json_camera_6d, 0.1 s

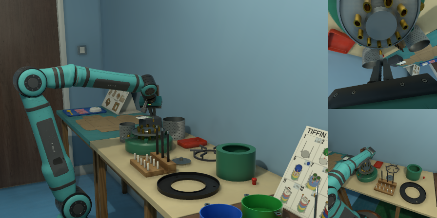R -57 24 2068, 10 62 77, -99 -1 14, 7. Camera 614, -2 -98 -20
{"arm": {"position": [-0.057, 0.024, 2.068], "rotation": [-0.100, 0.781, -0.617, -0.990, -0.013, 0.144], "gripper": 0.007}}

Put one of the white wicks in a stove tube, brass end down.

{"arm": {"position": [-0.056, 0.032, 2.072], "rotation": [-0.100, 0.781, -0.616, -0.990, -0.013, 0.144], "gripper": 0.000}}
